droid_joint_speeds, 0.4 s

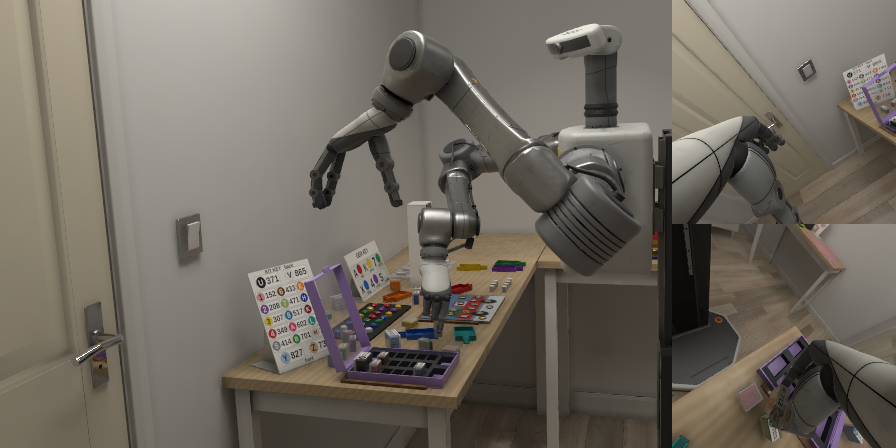R joints 78 48 -100 135 61 -47 2, 416 -44 85, 14 -21 -97, -27 93 -24, 18, tips 15 27 134, 16 73 135, 7 49 68, -11 47 60. L joints -17 85 62 130 96 -96 32, 394 515 455, 0 0 -100, -100 0 0, 104, tips 9 10 133, 25 -112 135, 7 -113 135, -11 -113 131. Torso joints 749. Base. Camera -14 1653 609, 36 -92 -16, -93 -36 -6

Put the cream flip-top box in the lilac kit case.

[-0.47, -0.30, 0.18, -0.02, -1.02, -0.48, 0.95, 0.97, 0.000, 0.000, 0.000, 0.000, 0.000, 0.000, 0.000, 0.000, 0.000, 0.000, 0.000, 0.000, 0.00, 0.00, 0.00, 0.00, 0.00, 0.00, 0.00, 0.00, 0.000, 0.000, 0.000, 0.000, 0.000, 0.000, 0.000, 0.000, 0.000, 0.000, 0.000, 0.000, 0.000, 0.000, 0.000, 0.000]
